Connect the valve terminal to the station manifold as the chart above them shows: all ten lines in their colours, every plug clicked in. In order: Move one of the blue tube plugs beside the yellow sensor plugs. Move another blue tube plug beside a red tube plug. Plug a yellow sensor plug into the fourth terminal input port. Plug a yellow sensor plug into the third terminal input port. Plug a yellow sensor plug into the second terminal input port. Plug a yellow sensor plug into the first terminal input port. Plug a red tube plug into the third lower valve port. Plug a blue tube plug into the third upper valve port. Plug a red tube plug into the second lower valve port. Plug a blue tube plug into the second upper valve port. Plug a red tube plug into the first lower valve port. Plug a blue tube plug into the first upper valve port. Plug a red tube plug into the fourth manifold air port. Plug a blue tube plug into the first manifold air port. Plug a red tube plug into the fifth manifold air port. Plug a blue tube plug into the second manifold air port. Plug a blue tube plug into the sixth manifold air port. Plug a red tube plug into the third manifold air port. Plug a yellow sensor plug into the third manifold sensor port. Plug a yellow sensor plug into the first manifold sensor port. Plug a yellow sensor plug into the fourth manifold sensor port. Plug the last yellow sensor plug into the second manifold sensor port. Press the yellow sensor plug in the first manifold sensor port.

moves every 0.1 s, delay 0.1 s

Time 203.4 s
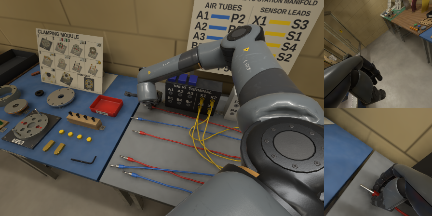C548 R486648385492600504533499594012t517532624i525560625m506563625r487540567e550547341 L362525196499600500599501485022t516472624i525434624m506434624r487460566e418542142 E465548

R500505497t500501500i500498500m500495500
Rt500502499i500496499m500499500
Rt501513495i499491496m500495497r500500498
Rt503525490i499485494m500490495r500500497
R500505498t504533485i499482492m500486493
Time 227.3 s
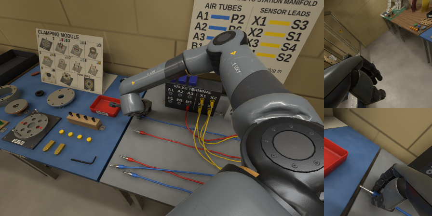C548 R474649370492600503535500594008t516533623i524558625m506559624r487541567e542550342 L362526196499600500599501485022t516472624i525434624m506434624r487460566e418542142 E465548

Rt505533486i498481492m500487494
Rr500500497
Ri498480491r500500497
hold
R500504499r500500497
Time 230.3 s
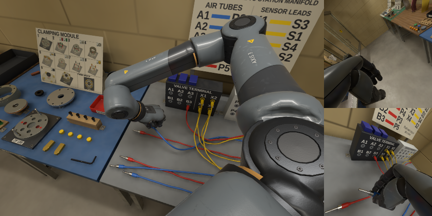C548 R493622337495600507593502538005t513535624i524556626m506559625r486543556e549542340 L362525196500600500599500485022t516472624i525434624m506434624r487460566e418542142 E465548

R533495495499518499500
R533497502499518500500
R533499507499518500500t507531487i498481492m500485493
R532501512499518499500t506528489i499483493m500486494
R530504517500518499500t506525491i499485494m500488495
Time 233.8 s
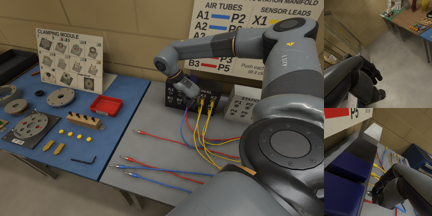C548 R529623369504600508587501451005t514534624i524555626m506558625r486543556e570541334 L362525196499600500599500485022t516472624i525434624m506434624r487460566e418542142 E465548

Rt503506497i500501498m500501498r500499505
R501500502501499500500t503496499i501509499m500506499r500498509
R500501500501495500500t503494499i501511499m500507499r500499508
R500502498501490499500t503494500i501509499m500506500
R499504496500488499500t501496500i500504499m500503500
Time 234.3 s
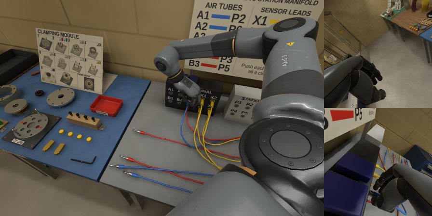C548 R530624370504600509591501458019t517529623i525565625m506565624r487541566e570541334 L362525196499600499599500485022t516472624i525434624m506434624r487460566e418542142 E465548

R498503496500489500500t500499500i500500499
R499502498501493500500i500499500m500499500r500499501
hold
R500500500
hold
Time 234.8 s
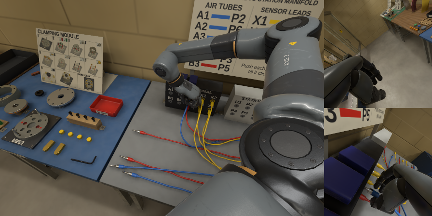C548 R529625369503599511595501468020t517528623i525566624m506565624r487540567e571540333 L362525196499600499599500485022t516472624i525434624m506434624r487460566e418542142 E465548

Rt500502500i500499500m500497500
Rt500504500i500496500m500495500
Rm500495500
Rt500504500i500496500m500495500
Rt500504500i500496500m500495500
Rt500498500i500496500m500495500
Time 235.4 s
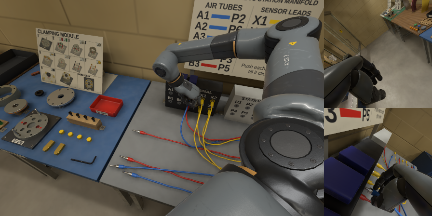C548 R529625369503599510595501468011t517532623i525561624m506559625r487540567e571540333 L362525196499600500599500485022t516472624i525434624m506434624r487460566e418542142 E465548

Ri500496500m500495500
Rt500504499i500499500m500498499
Rt501515497i500497499m500497498r500501498
Rt502523493i500494497m500494496r500500497
Rt502523492i499490496m500490495
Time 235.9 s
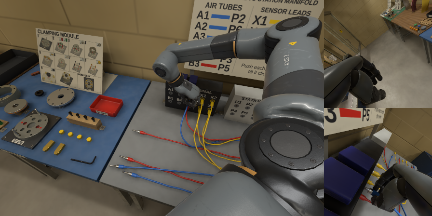C548 R529625369503599510595501468007t517534623i525559624m506557625r487540565e571540333 L362525196499600500599500485022t516472624i525434624m506434624r487460566e418542142 E465548

Rt502522492m500488495r500500497
Rr500500497
Rr500500497
Rr500500497
hold
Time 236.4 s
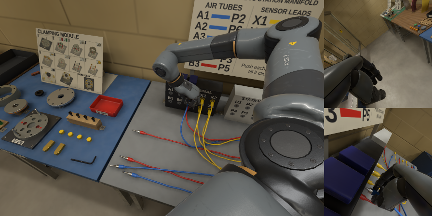C548 R529625369503599510595501468006t517534623i525559624m506556625r487540560e571540333 L362525196499600500599500485022t516472624i525434624m506434624r487460566e418542142 E465548

Ri499489496m500489494r500500497
R501500502
R502499505
R503499508r500501499
R503500511500500500500
R503501512
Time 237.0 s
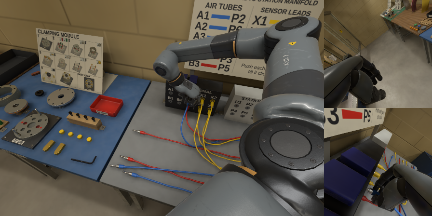C548 R530625371503599510595501468006t516534623i525558624m506556625r487541558e570540334 L362525196499600500599500485022t516472624i525434624m506434624r487460566e418542142 E465548

R504500513r500501499
R504500514
R503501513
R503501511
R502500507
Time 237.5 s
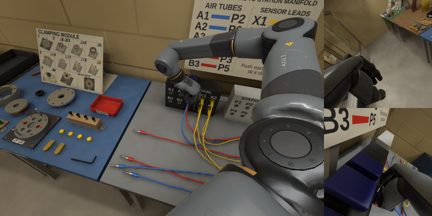C548 R530625375503600509595500468006t515534623i525558624m506556625r487542557e569541335 L362525196499600500599500485022t516472624i525434624m506434624r487460566e418542142 E465548

R502500505
R501501502
R500501499
R500500497
R500500497
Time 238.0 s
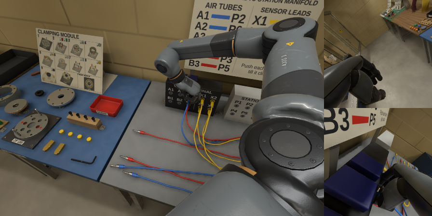C548 R530625374503599510595501468006t516534623i525558624m506556625r487542557e570541334 L362525196499600499599500485022t516472624i525434624m506434624r487460566e418542142 E465548

hold
hold
Rt503520493i499491497m500491495r500501500
Rt502510497i500498499m500498498r500499504
Rt501498499i500505500m500507499r500499505
Rt500494500i501508500m500509500r500497507
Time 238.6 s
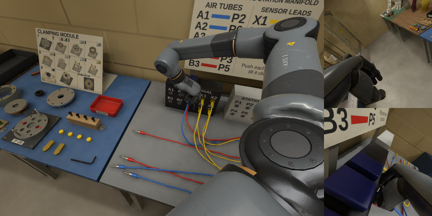C548 R530625373503599510595501468009t517533623i525560624m506558624r487541560e570540333 L362525196499600499599500485022t516472624i525434624m506434624r487460566e418542142 E465548

R500500498t500493500i501507500m500509500r500499507
Rt500494501m500505501
Rt500498500i500501500
hold
R499499500t500501500
R499497498
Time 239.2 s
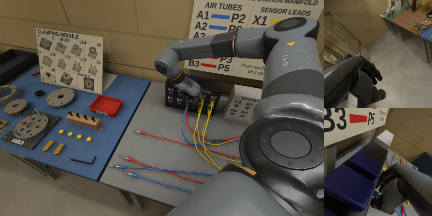C548 R530625373503599510595501468022t517527623i525566624m506567625r487540567e570541334 L362525196499600499599500485022t516472624i525434624m506434624r487460566e418542142 E465548

R499493495
R498488492500499500500
R495486487500496500500
R491486483500492500500
R487488481500488500500
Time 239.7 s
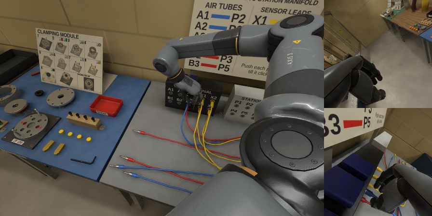C548 R529620369502599510596501472022t517527624i525566624m506567625r487540567e572538332 L362525196499600499599500485022t516472624i525434624m506434624r487460566e418542142 E465548

R484491480499484499500
R481495481499482499500
R478498482500482500500
R477499484500483500500e491495504
R477500485499482500500e488497505
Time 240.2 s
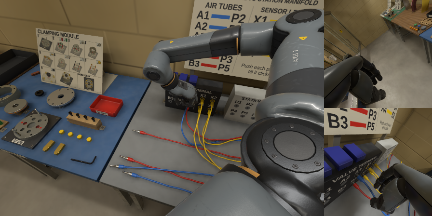C548 R519616359499599511600500502022t517527624i525566624m506567625r487540567e570536333 L362525196499600499599500485022t516472624i525434624m506434624r487460566e418542142 E465548

R475501486499482500500
R475502487500482500500
R475503488500482500500
R475504488500482500500
R475505489500482500500
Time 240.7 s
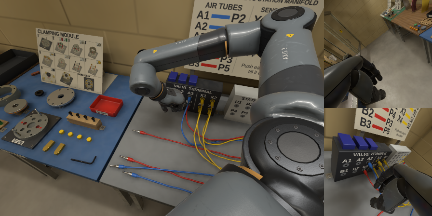C548 R507617352497600509595500532022t517527624i525566624m506567625r487540567e564536335 L362525196499600499599500485022t516472624i525434624m506434624r487460566e418542142 E465548

R475506490500482500500
R475508490500482500500
R475509490500482500500
R476511491500482500500
R476512492500482500500
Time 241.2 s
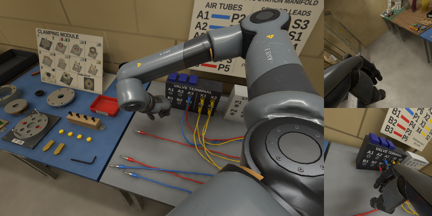C548 R492621346494600507576500565022t517527624i525566624m506567625r487540567e553539339 L362525196499600499599501485022t516472624i525434624m506434624r487460566e418542142 E465548

R478514492500482500500
R479516493500482500500
R482519494500482500500
R484522495500482500500
R487523496500483500500
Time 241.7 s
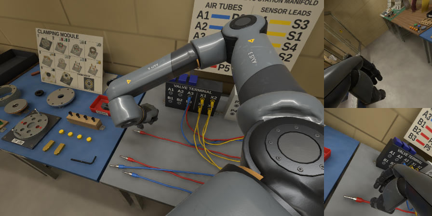C548 R480630342492600505550500586022t517527624i525566624m506567625r487540567e546543341 L362525196499600500599500485022t516472624i525434624m506434624r487460566e418542142 E465548

R491523498500484500500
R494519499500486500500
R498514499500490500500
R499508499500495500500
R500503500500498500500
